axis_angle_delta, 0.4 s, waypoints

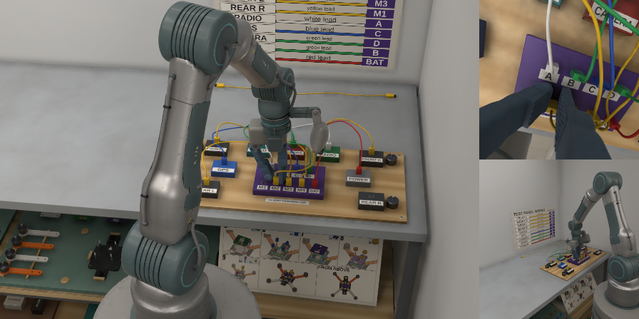R 324 -304 820, -11 -3 -99, -33 -94 6, 11. Base. Camera -897 60 1964, 74 -16 -65, -24 -97 -3

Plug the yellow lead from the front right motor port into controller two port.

position: 0.0 0.0 -0.5; rotation: -0.61 -0.79 0.03 0.4; gripper: 0.0
base: 0.0 0.0 0.0
